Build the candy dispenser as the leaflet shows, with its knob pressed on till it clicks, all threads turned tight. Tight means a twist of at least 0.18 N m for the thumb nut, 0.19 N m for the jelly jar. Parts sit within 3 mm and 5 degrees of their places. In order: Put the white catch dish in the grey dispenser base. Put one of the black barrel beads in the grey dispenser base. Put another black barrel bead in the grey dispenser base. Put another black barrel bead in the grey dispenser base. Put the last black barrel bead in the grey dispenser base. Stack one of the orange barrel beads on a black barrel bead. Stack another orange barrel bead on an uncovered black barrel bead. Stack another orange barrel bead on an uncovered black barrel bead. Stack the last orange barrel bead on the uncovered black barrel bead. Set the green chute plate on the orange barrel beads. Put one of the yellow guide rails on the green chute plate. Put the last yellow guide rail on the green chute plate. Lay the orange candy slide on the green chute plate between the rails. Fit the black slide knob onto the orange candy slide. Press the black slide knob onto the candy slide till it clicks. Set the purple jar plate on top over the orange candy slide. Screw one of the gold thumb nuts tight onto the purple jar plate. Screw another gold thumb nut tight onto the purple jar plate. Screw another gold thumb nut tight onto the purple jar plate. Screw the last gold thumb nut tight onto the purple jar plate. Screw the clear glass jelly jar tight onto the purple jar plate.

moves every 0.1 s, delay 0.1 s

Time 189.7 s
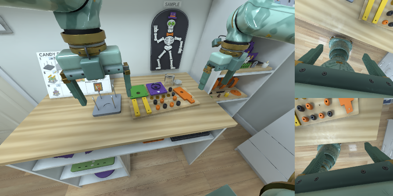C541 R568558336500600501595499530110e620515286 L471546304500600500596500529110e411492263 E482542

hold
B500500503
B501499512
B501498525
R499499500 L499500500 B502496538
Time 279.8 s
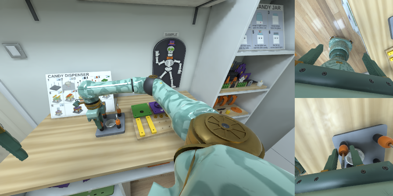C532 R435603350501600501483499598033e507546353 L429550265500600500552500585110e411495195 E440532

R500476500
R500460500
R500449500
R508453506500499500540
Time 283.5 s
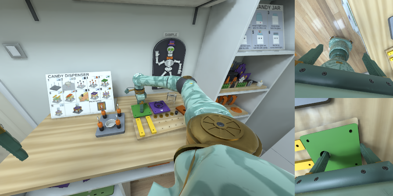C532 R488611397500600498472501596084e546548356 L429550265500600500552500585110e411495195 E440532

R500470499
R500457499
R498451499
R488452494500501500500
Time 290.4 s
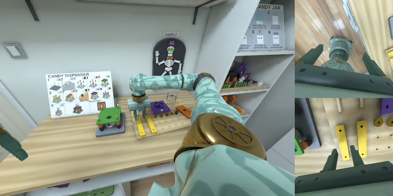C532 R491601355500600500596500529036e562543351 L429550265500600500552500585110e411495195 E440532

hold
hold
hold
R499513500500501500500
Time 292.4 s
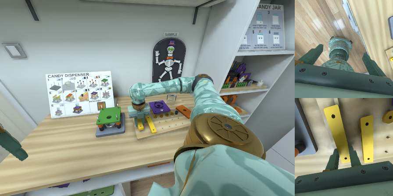C532 R489605355500600500596500527027e560544352 L429549265500600500552500585110e411495195 E440532

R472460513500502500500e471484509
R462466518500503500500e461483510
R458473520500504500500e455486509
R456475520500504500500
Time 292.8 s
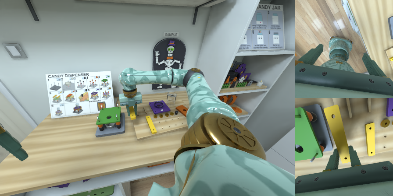C532 R475590362501600499597500522027e546537356 L429549265500600500552500585110e412495195 E440532

R460478518500504501500
R468483514501503501500
R480489509501502501500
R491494505
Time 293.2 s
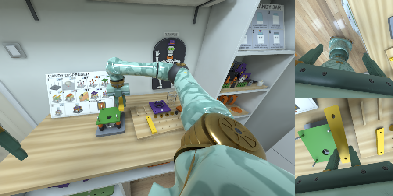C532 R462583368500600499598500518027e532533356 L429549265500600500552500585110e412495195 E440532

R498498501
hold
hold
R492502496503500499500
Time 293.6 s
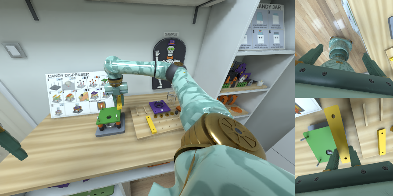C532 R461583368500600500598500518027e532533356 L429549265500600500552500585110e412495195 E440532

R486505493505500499500
R488508493505500499500
R495510497
R500509499
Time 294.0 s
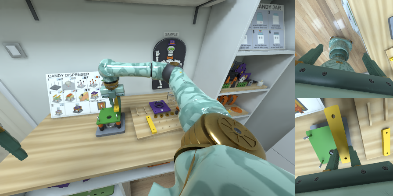C532 R457586366501600505598498518027e528533356 L429549265500600500552500585110e412495195 E440532

R501507500500500501500
hold
R501503500
hold
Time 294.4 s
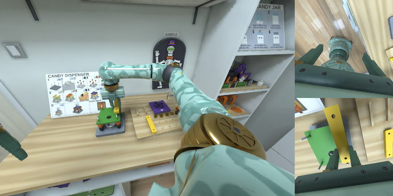C532 R456587366500600506598499518027e528534357 L429549265500600500552500585110e412495195 E440532

hold
R503492501
R505484502497500500500
R511485505496500500500
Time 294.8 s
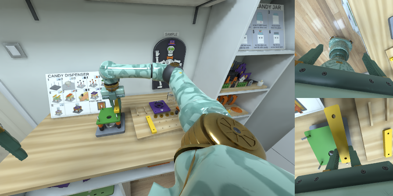C532 R457584367500600504598499518027e529533356 L429549265500600500552500585110e412495194 E440532

R515493507496500500500
R512499505497500500500
hold
hold
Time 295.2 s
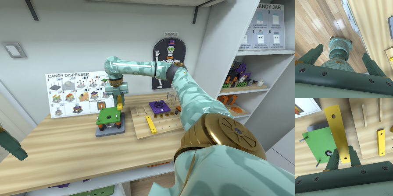C532 R462583368500600500598500518027e532533356 L429549265500600500552500585110e412495194 E440532

R500499500
R500499499
R497500490500500499500
R493500480499500499500
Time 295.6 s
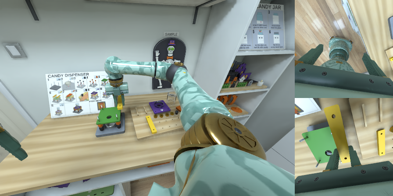C532 R461583367501600500598499518027e531533356 L429549265500600500552500585110e412495194 E440532

R491501476499500499500
R492502479499501499500
R496505486
R499508494
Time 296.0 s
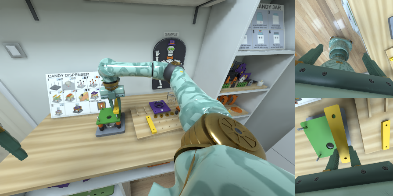C532 R458584359502600499598498517027e528532356 L429549265500600500552500585110e412495195 E440532

R500509499
R500507500
hold
hold
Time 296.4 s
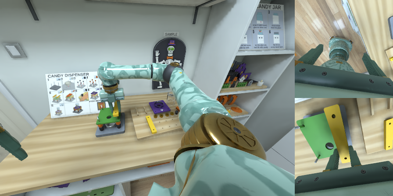C532 R458587359502600499598498517027e528533356 L429549265500600500552500585110e412495195 E440532

hold
R501509500
R501518500
R501521500
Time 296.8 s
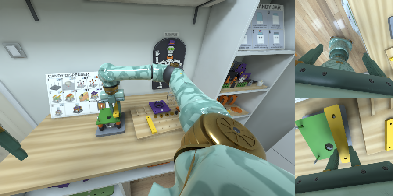C532 R458591359502600499598498517027e528535357 L429549265500600500552500585110e412495195 E440532

R500516500
R501509500
R500503500500500500510
R500501500500500500508
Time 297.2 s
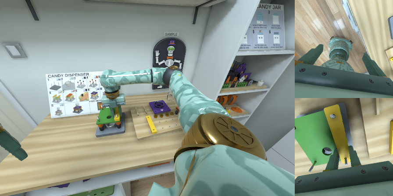C532 R458596359502600498598498517036e528537357 L429549265500600500552500585110e412495195 E440532

hold
hold
R501496499
R501485499
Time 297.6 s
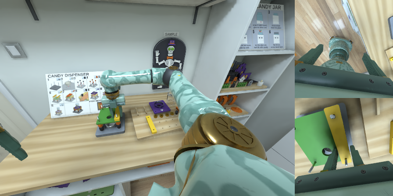C532 R458595359502600498598498517035e528537357 L429549265500600500552500585110e412495195 E440532

R503473500
R513468500500499500500
R527472500500498500500
R541486500501497500500
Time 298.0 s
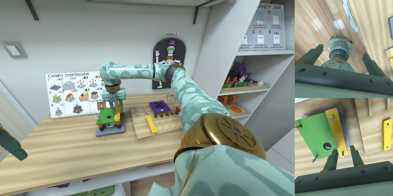C532 R463584359502600499598499519035e534533357 L429549265500600500552500585110e412495195 E440532

R550499500501497500500
R553506500500497500500
R554507500500497500500
R554508500500497500500
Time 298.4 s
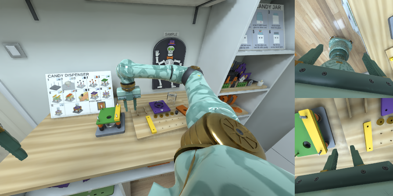C532 R483585359501600500597499523035e554538354 L429549265500600500552500585110e412495195 E440532

R553511500500497500500
R547520500500497500500
R539529500500498500500
R524532499
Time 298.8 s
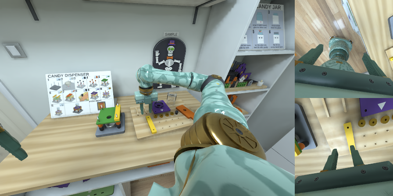C532 R503593359500600500596500526035e573545346 L429549265500600500552500585110e411495195 E440532

R511528499500499500500
R504517500
hold
hold
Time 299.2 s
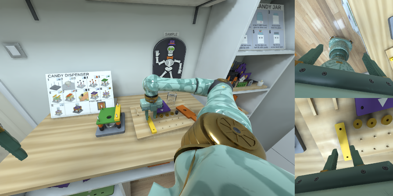C532 R506601359500600500596500528035e576547344 L429549265500600500552500585110e412495195 E440532

hold
R500509499
R500518499500501499500
R501522499
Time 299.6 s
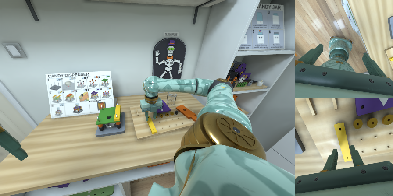C532 R506605359501600500596500527035e576547344 L429549265500600500552500585110e412495195 E440532

R501521500
R501518500
R500513500
R500506499
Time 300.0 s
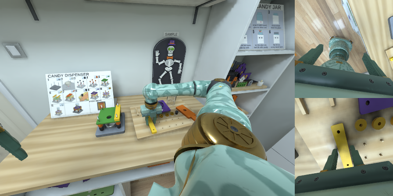C532 R506612359501600500596499527035e575547344 L429549265500600500552500585110e412495195 E440532

hold
hold
hold
R500500500500500500484
hold
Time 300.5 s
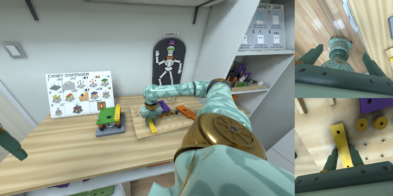C532 R506613359501600500596499527030e575547344 L429549265500600500552500585110e412495195 E440532

hold
hold
R501492500500500500492
R501479500
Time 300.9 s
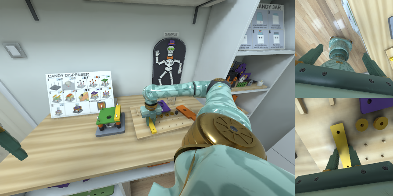C532 R506612359501600500596499527027e575547344 L429549265500600500552500585110e412495195 E440532

R496465500
R490456501
R478458502
R464469504499501500500
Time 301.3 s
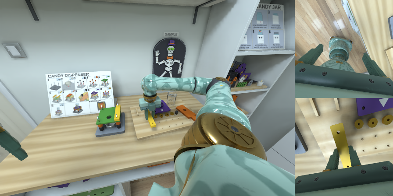C532 R502596359500600500596499527027e572545346 L429549265500600500552500585110e411495195 E440532

R454478506499502500500e455484522
R450483506500502500500e452481519
R449484506501502500500e452481515
R449485505501503501500e451483511
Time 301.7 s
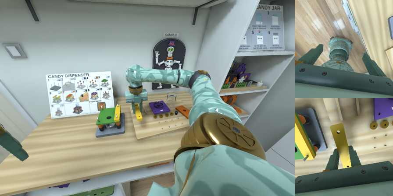C532 R481589362501600499597499524027e552539355 L429550265500600500552500585110e411496195 E440532

R449486506
R449485507500502501500
R449485506500502501500
R450486506501502501500
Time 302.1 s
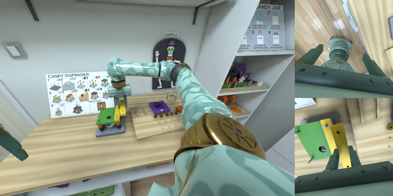C532 R460582365501600499598499521027e531532356 L429550265500600500552500585110e411495195 E440532

R450488506501502501500
R449490507501502501500
R458499505
R474513503501501501500
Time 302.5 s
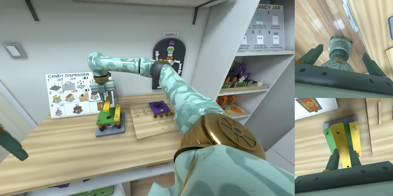C532 R441579368501600499598499518027e511529353 L429550265500600500552500585110e412495195 E440532

R489517502
R498511502
R500502500500500500500
hold
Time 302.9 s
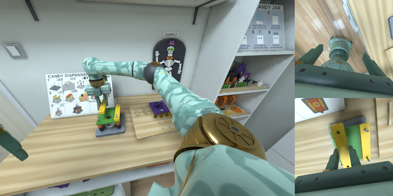C532 R438584368500600500598500518027e508532352 L429550265500600500552500585110e411495195 E440532

hold
R493501490
R486502482501500500500
R487505483
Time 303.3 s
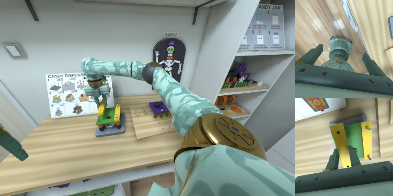C532 R435584365500600500598500518027e505531351 L429550265500600500552500585110e411495195 E440532

R493508490
R498510497500500500500
R500508499
R500504500
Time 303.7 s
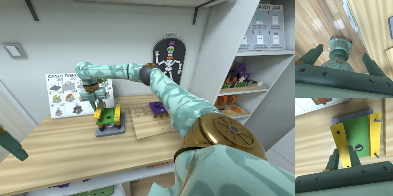C532 R433588362501600501598499518027e503533351 L429550265500600500552500585110e411495195 E440532

hold
hold
hold
R501509499
R501517499
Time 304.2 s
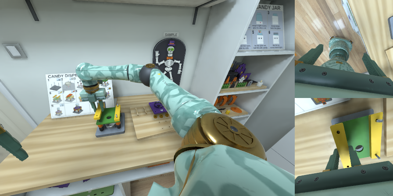C532 R432588363501600501598499518027e503534351 L429550265500600500552500585110e411495195 E440532

R501520500
R500516500
R500508500
R500502499500500500510
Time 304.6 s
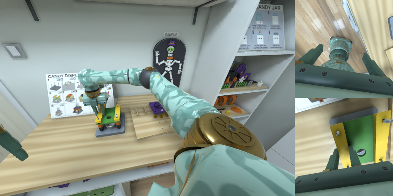C532 R433596363501600501598499518027e503537351 L429550265500600500552500585110e411495195 E440532

R500501499500500500508
hold
R501499500
R502496500
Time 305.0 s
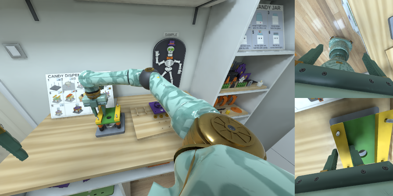C532 R432596362501600501598499518035e503537351 L429550265500600500552500585110e411495195 E440532

R504485500
R509473500500500500504
R525473501500499500500
R542483503500497500500
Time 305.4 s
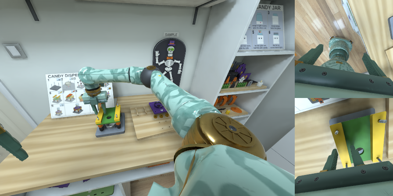C532 R435589363500600501598499518039e508533353 L429550265500600500552500585110e412495195 E440532

R553495504500497500500
R556502504500497500500
R556505503499497499500
R556505504499497499500
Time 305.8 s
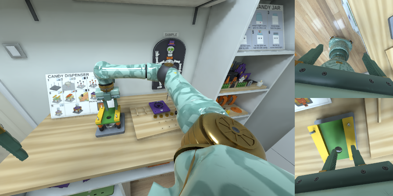C532 R456587364500600501598500522039e530535357 L429550265500600500552500585110e411496195 E440532

R557505504500497499500
R558506504500497500500
R557506503499497500500
R556506503499497499500
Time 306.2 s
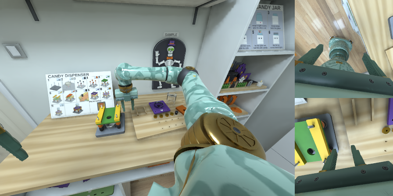C532 R482590365499600501596500527039e553539354 L429550265500600500552500585110e411496195 E440532

R556505504500497499500
R556505504500497499500
R556505504500497500500
R557506504500497499500e544519472 Le500500499
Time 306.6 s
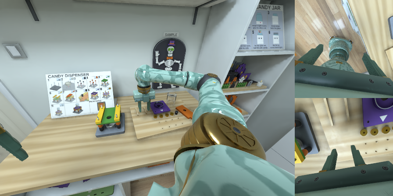C532 R502592366500600501595500530039e574545345 L429550265500600500552500585110e411496195 E440532

R557506504500497499500
R556506504499496500500
R556506504e534517465
R556506504500497499500e530517465
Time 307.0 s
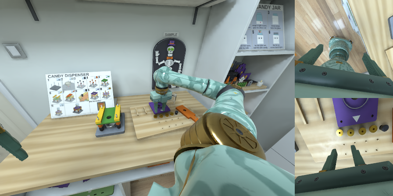C532 R525595368499600500594501535039e589553332 L429550265500600500552500585110e411495195 E440532

R555505504500497499500e525517466
R556505504500497499500e521515467
R556505504500497500500e517516468
R557505505501497500500e514516469
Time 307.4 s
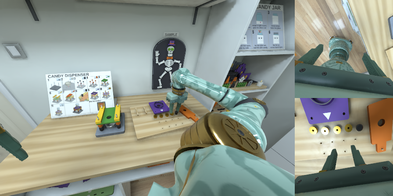C532 R551597369499600500592501539039e598560317 L429550265500600500552500585110e411495195 E440532

R556505505501497499500e511513473
R555506504500497499500e510506476
R546505504500497499500
R535503503
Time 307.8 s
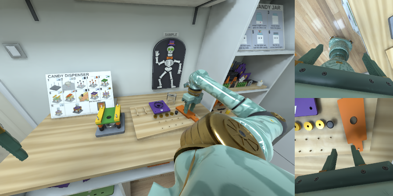C532 R570599370499600500590501543039e602564307 L429550265500600500552500585110e412495195 E440532

R520501501
R508500500
hold
hold
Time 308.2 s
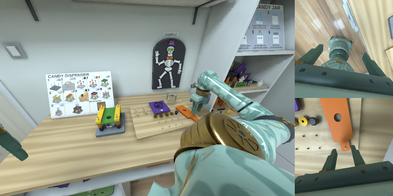C532 R578600370500600500590500544039e603564306 L429550265500600500552500585110e411495195 E440532

R501509500499500499500
R502519499498500499500
R502525499498500499500e494519499
R501525499
